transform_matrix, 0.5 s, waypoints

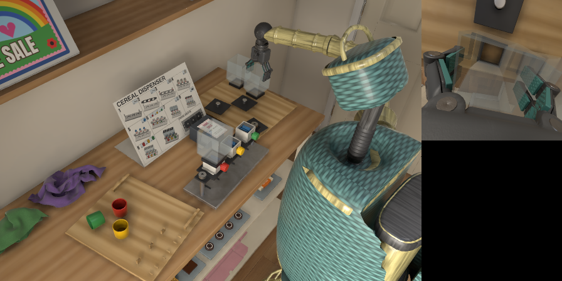R 839 -592 133, 0 1 -100, 100 5 0, 94. Base. Camera -203 785 1229, 52 -53 -67, -69 -72 3
matrix: -0.046 0.999 -0.004 0.839 0.999 0.046 0.006 -0.592 0.006 -0.003 -1.000 0.133; gripper: 0.094
base: 0.000 0.000 0.000

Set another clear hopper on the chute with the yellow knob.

matrix: -0.059 0.998 -0.003 0.816 0.998 0.059 0.007 -0.557 0.007 -0.002 -1.000 0.178; gripper: 0.084
